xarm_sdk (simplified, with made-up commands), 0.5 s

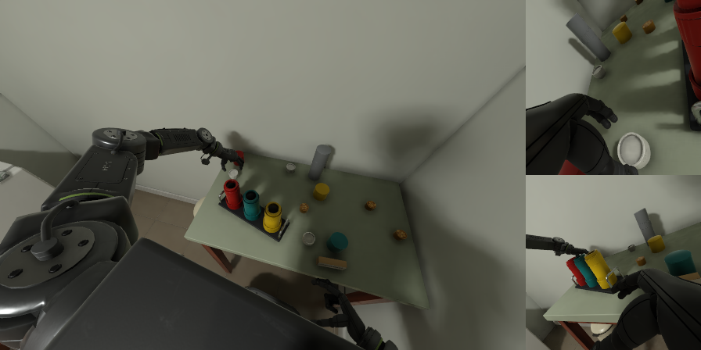R 198 -87 102, -17 92 -35, 98 18 0, 77, tips 13 -6 105, 20 84 105, 5 84 105, -8 34 55, -18 32 50. L 551 363 61, 0 0 -100, -55 83 0, 59, tips 13 -3 104, 20 -75 105, 5 -75 105, -8 -34 55, -18 -33 50. Base. Head 23 52. Camera 122 31 676, 57 24 -78, 39 -92 0
right.set_servo_cartesian([198.4, -86.6, 102.4, -179.8, -69.8, 100.0])
right.set_gripper_position(810)
right.move_thumb(13.1, -5.6, 104.6)
right.move_index(20.0, 83.7, 105.3)
right.move_middle(5.1, 83.9, 105.0)
right.move_ring(-8.0, 33.5, 55.1)
right.move_little(-17.9, 32.4, 49.8)
left.set_servo_cartesian([550.9, 362.6, 61.4, 180.0, -0.3, -146.5])
left.set_gripper_position(620)
left.move_thumb(12.7, -3.5, 104.3)
left.move_index(19.7, -75.0, 105.4)
left.move_middle(5.2, -74.8, 105.5)
left.move_ring(-8.1, -33.6, 55.3)
left.move_little(-18.3, -32.6, 49.5)
base.move(0.0, 0.0, 0.0)
head.move(22.9, 51.6)

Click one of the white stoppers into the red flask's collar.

right.set_servo_cartesian([198.1, -86.8, 102.5, -179.9, -69.9, 100.1])
right.move_thumb(13.2, -6.1, 104.3)
right.move_index(20.0, 83.5, 105.4)
right.move_middle(5.1, 83.7, 105.0)
right.move_ring(-8.1, 34.1, 54.5)
right.move_little(-17.7, 32.4, 49.9)
left.set_servo_cartesian([551.1, 363.3, 54.7, 180.0, 0.1, -146.2])
left.set_gripper_position(621)
left.move_thumb(12.3, -3.0, 104.3)
left.move_index(19.6, -75.4, 105.4)
left.move_middle(5.0, -75.0, 105.5)
left.move_ring(-8.1, -33.6, 55.4)
left.move_little(-18.1, -32.6, 49.6)
base.move(0.0, -0.1, 0.0)
